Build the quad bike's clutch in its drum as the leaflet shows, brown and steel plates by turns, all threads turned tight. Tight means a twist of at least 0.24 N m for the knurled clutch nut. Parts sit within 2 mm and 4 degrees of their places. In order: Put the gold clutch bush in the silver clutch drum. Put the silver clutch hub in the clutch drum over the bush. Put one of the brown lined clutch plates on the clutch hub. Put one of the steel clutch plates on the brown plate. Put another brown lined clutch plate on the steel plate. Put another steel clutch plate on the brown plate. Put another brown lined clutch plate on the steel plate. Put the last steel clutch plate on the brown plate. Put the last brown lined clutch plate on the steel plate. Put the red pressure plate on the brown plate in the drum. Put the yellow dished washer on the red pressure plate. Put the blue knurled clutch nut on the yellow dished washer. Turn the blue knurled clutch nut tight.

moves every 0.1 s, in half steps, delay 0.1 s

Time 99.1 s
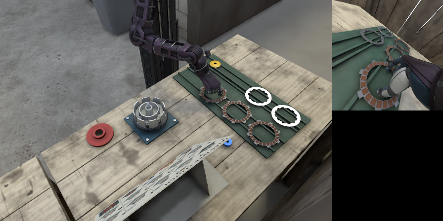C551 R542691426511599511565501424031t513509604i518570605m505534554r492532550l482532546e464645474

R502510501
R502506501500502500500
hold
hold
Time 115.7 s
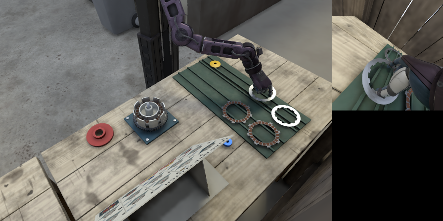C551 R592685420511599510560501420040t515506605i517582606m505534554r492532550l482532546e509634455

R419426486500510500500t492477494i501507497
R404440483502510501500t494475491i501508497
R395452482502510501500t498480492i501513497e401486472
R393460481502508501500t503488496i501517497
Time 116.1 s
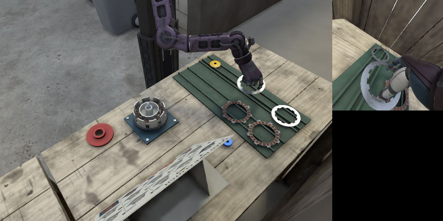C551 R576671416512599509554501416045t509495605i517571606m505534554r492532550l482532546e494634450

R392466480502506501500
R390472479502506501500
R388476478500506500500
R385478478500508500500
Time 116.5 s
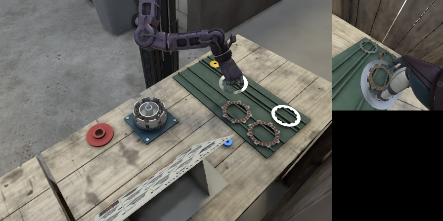C551 R555665412512599509549502413043t513499605i517574606m505534554r492532550l482532546e474629446

R387482479502506501500
R387484479501506503500
R388486478501506503500
R388488478502508501500
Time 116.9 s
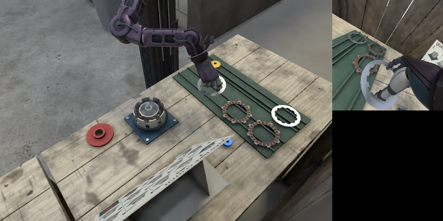C551 R532661407512599508546502411043t513499605i517574606m505534554r492532550l482532546e453619445

R388490478502508501500
R390490479
R392494480499506502500
R390496479499506502500
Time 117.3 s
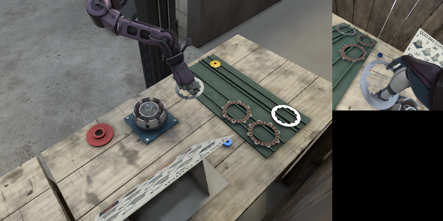C551 R510659403513599508542502409043t513499605i517574606m505534554r492532550l482532546e436601448

R387500477501508503500e449508567
R385500475501510503500e459530574
R387506476501510503500e473550575
R392512480502512501500e482544565
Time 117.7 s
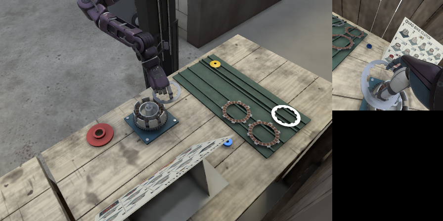C551 R487659398513599508537502407043t513499605i517574606m505534554r492532550l482532546e426601460

R410520485502512501500
R436522489499512502500
R468516494499508502500
hold
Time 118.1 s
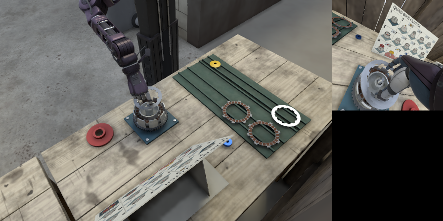C551 R471662395513599507530503405043t513499605i517574606m505534554r492532550l482532546e423607470

hold
R503500502
hold
hold
hold
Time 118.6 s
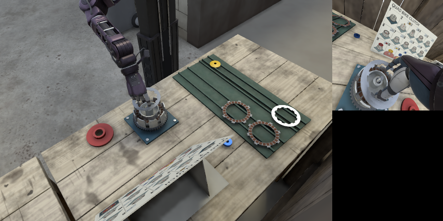C551 R470663395513599507529503404043t513499605i517574606m505534554r492532550l482532546e423607470

R504500500
hold
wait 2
R508518495494504513500
R513538492488506523500
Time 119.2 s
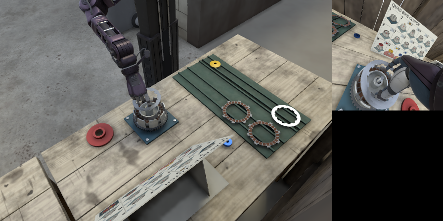C551 R470663394513599507529503404043t513499605i517574606m505534554r492532550l482532546e423607470

R513548492488506518500
R508546495
R502534501
R502518501
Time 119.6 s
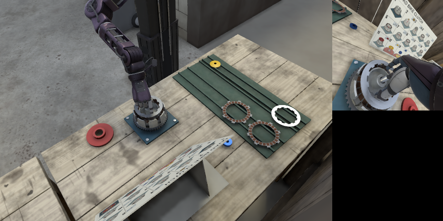C551 R471673393503600501525500403043t513499605i517574606m505534554r492532550l482532546e426613469

hold
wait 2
R502498501499500502500
hold
R503498502499500502500
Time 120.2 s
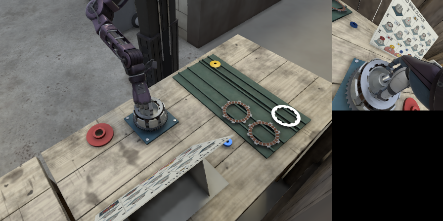C551 R471674393502600500525500403043t513499605i517574606m505534554r492532550l482532546e427614469

hold
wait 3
R502500501
hold
hold
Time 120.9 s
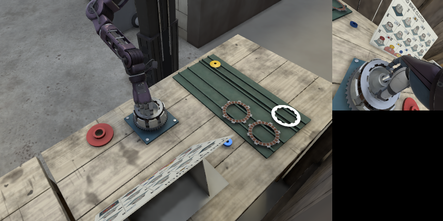C551 R471674393502600500525500403043t513499605i517574606m505534554r492532550l482532546e427614469

hold
Rt501508500i500492500
Rt500508500i500492499
hold
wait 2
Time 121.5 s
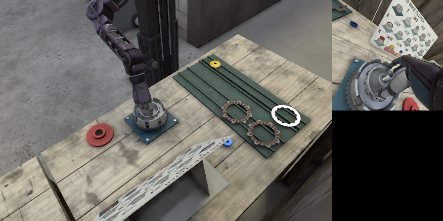C551 R471674393502600500525499403032t513506605i517567605m505534554r492532550l482532546e427614469

hold
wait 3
R502464501
R508432503
R538422503501500498500
